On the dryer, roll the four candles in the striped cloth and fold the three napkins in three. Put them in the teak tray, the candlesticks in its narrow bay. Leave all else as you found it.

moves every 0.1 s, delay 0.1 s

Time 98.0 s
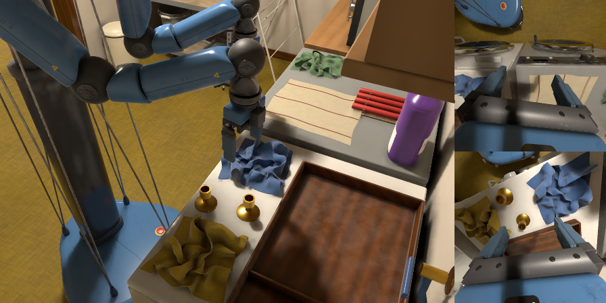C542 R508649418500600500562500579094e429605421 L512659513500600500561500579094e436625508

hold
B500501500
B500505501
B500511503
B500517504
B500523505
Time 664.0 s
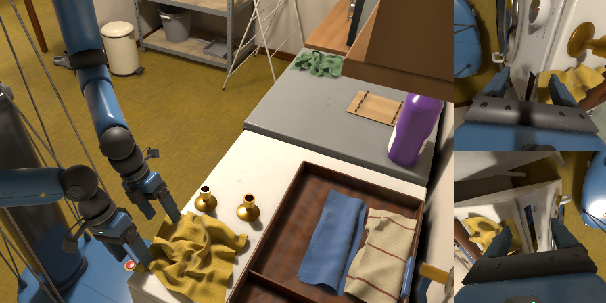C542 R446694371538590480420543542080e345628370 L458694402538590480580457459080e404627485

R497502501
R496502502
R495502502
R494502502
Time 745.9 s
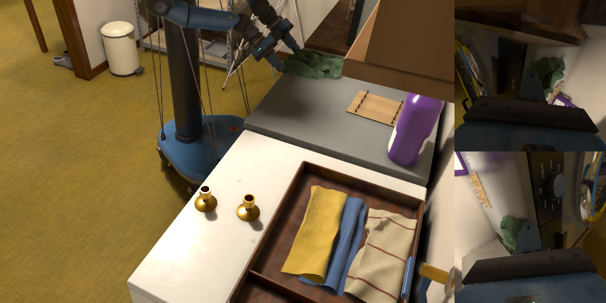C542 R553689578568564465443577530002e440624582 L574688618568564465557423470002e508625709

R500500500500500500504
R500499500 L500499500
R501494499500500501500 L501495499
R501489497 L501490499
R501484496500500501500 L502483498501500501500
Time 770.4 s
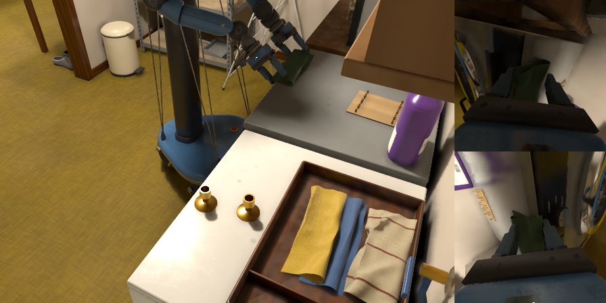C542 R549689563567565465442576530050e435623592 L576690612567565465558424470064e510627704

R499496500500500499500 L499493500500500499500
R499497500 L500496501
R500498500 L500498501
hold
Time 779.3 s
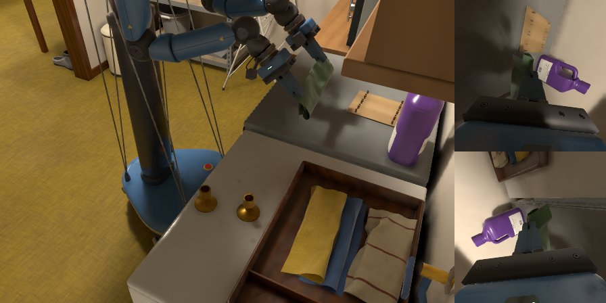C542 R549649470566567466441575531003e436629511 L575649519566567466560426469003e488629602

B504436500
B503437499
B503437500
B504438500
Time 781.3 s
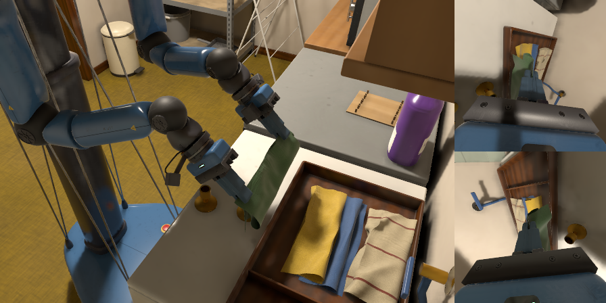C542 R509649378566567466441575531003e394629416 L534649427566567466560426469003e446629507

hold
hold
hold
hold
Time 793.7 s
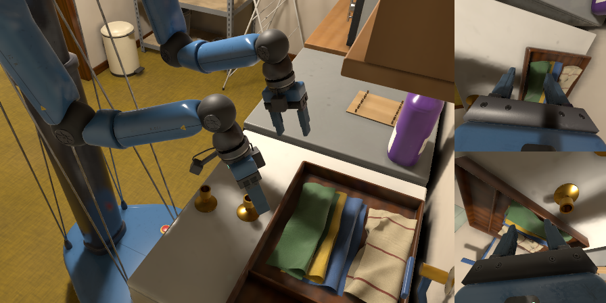C542 R516661386540589479482529594056e416626412 L541653438530594484583466457060e463624494

R492504516507515494500 L481496525
R492505516507516494500 L479496528
R492506516507516494500 L478496530
R493507516506515494500 L476497531
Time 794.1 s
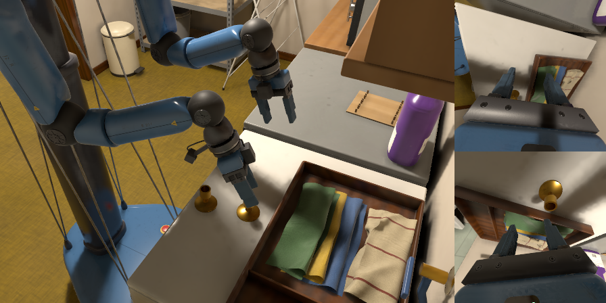C542 R513663393543588479508520598056e410627414 L533651450531594484583465457060e455627502

R492508517506515494500 L474498532
R492508518507516494500 L473498533
R492509516507514495500 L475498531
R493508513505512495500 L478499527
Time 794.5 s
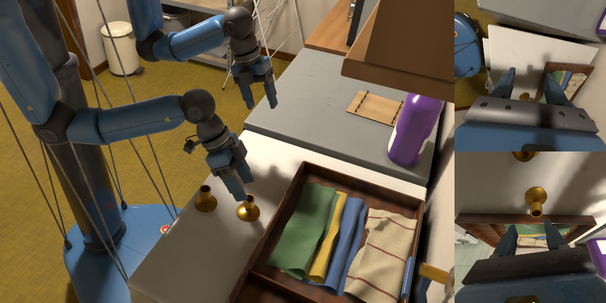C542 R509666401546586477533508594056e404628416 L522650464531594484583465457060e442629511

R495506510504509496500 L483500521
R497504507503506498500 L489500514
L495500506
hold
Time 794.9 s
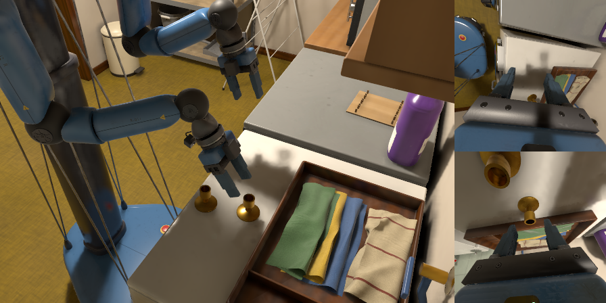C542 R507669405547585476546500589056e400629416 L514650473531594484583465457060e432628516

hold
R500500500
R500500500
R501503500
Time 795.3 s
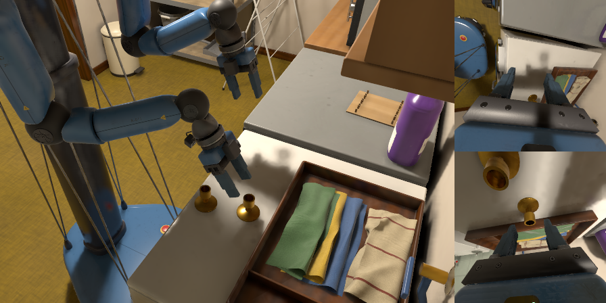C542 R507669405547585476546500589056e400629416 L514650474531594484583466457060e432628517

R503506499
R505510497
R507513496
R508515496
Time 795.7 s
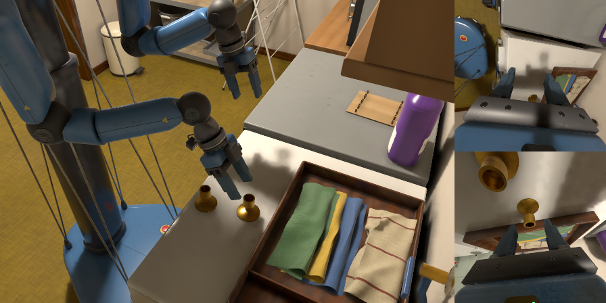C542 R508672405547585476546500589056e401629416 L514650474531594484583466457060e432628517

R508515496
R507513497
R505511497
R504508498
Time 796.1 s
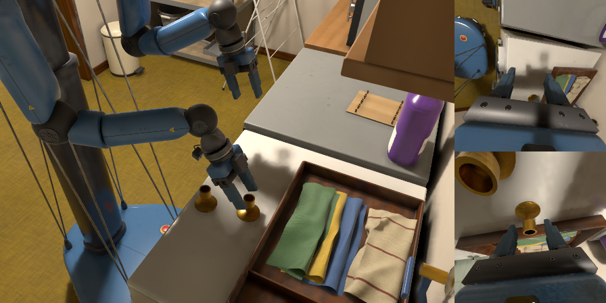C542 R512679403547585476546500589056e404628416 L514650474531594484583466457060e432628517

R503505499
R501502499
R500501499
hold
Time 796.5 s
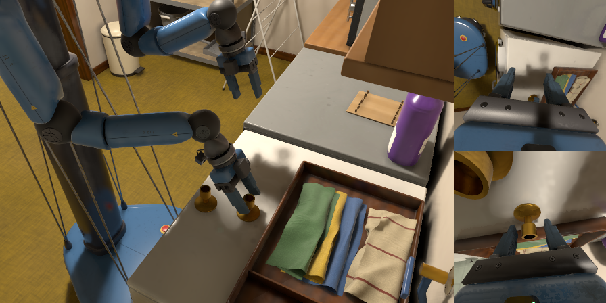C542 R513681402547585476546500589056e406628416 L514650474531594484583466457060e432628517

hold
R499500500500500500492
hold
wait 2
R500499500500500500492
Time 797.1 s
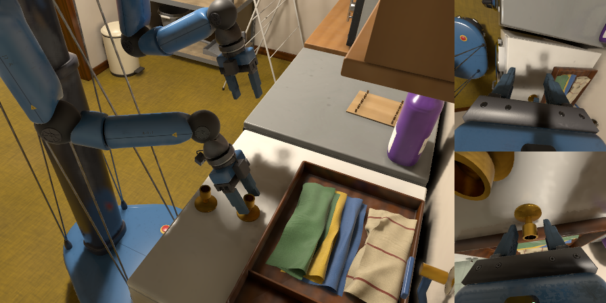C542 R513682402547585476546500589047e406628416 L514650474531594484583466457060e432628517

hold
R500500501500500500492
hold
R500500500500500500492
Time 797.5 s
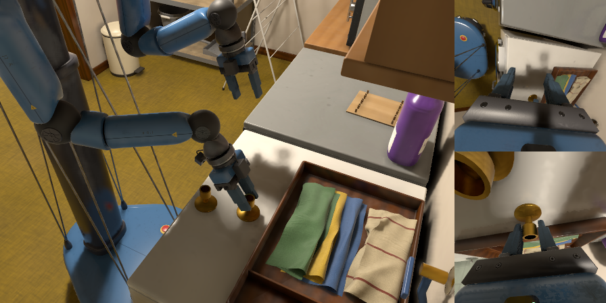C542 R513681402547585476546500589031e406628416 L514650474531594484583466457060e432628517

hold
R500500500500500500492
hold
R500500500500500500492
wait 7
R500490500
R500480499
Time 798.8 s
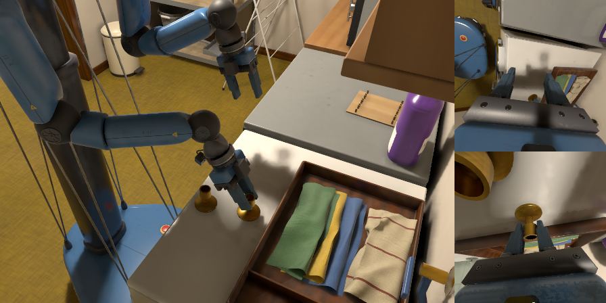C542 R513682403547585476546500589028e406628416 L514650474531594484583466457060e432628517

R501472497
R501468493
R504468480
R507473467
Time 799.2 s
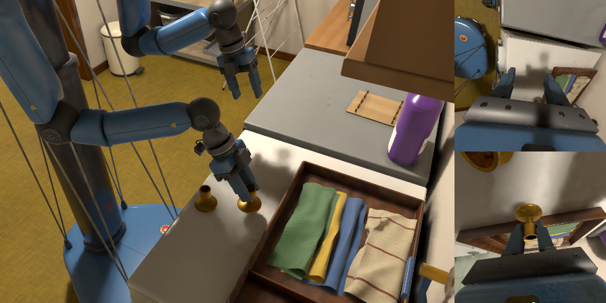C542 R513671401547585476546500589028e406628416 L514650474531594484583466457060e432628517

R508483460 L500500500
R508492459
R507497458
R507497458
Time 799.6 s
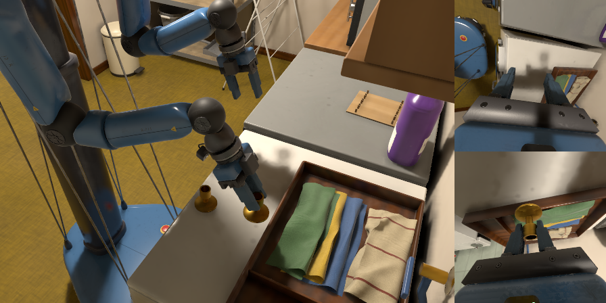C542 R516663385547585476546500589028e411627412 L514650474531594484583466457060e432628517

R507497457
R508498456
R510499456
R512499457
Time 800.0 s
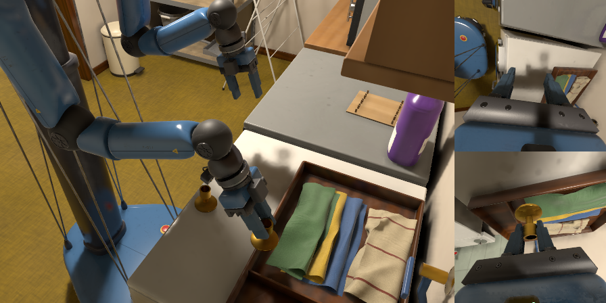C542 R520662366547585476546500589028e418625406 L514650474531594484583466457060e432628517

R514498459
R516498461
R519501464
R522503467
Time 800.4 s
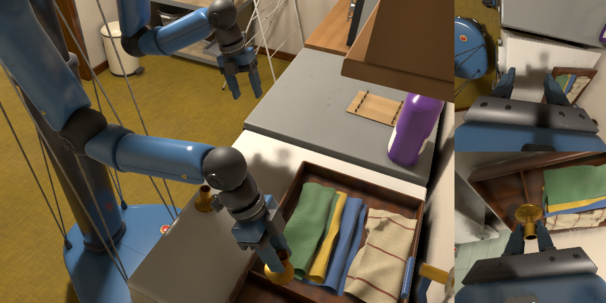C542 R526662347547585476546500589028e427620398 L514650474531594484583466457060e432628517

R522505470
R520505475
R516504482
R510503489
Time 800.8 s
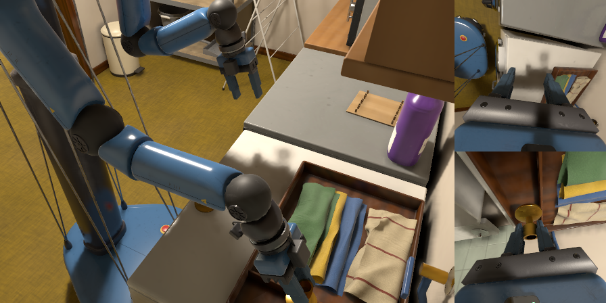C542 R535665334547585476546500589028e439611388 L514650474531594484583466457060e432628517

R504501496
R501499500
hold
R500499501
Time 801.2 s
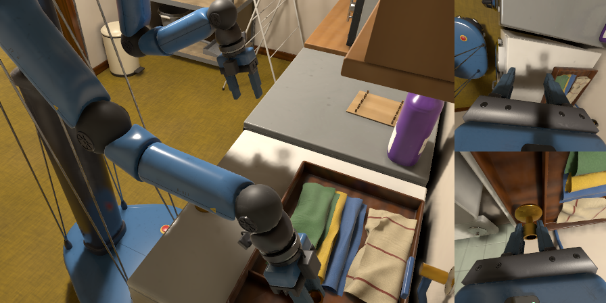C542 R538666331547585476546500589028e442607386 L514650474531594484583466457060e432628517

hold
R500503500
R500506500
R500510500
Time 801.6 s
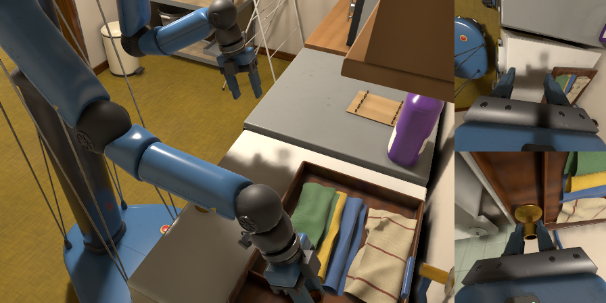C542 R538666331547585476546500589028e442607386 L514650474531594484583466457060e432628517

R500513500
R500515500
R501515499
R501514499
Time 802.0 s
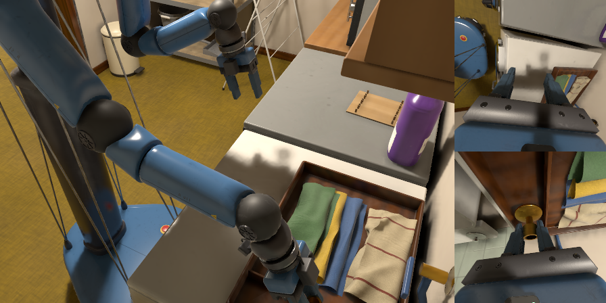C542 R538672331547585476546500589028e443606385 L514650474531594484583466457060e432628517

R500513500
R500509500
R500505500
hold
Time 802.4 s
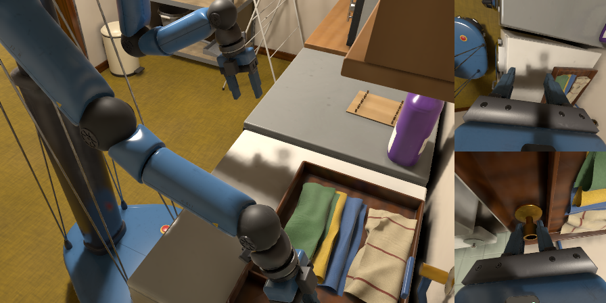C542 R539678330547585476546500589028e446604384 L514650474531594484583466457060e432628517

hold
hold
R499500500
R500501500
R500502500
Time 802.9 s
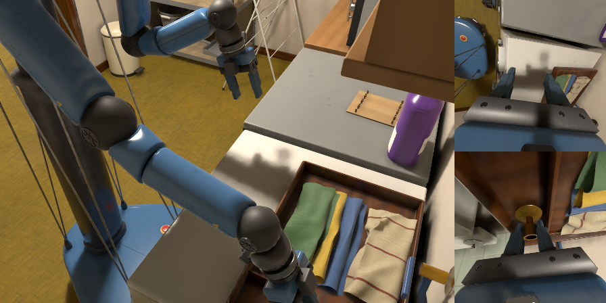C542 R539678330547585476546500589028e446604384 L514650474531594484583466457060e432628517

R500501500
R500501500
R500501500
R500501501
